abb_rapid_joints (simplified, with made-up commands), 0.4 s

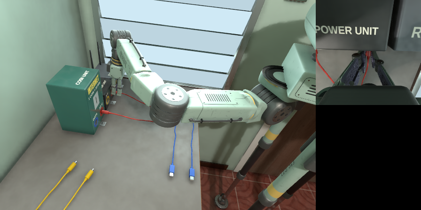R joints -42 96 84 86 -90 -94 -60, 819 -1 52, 10 4 -99, 28 -96 -1, 12. Torso joints 593. Base. Camera 416 606 597, 24 -72 -65, -92 -38 8
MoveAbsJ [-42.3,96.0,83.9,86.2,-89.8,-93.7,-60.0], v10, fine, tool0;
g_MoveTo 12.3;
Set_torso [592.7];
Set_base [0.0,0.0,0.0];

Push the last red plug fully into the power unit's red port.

MoveAbsJ [-42.3,95.9,83.9,86.2,-90.0,-93.8,-60.0], v10, fine, tool0;
g_MoveTo 30.5;
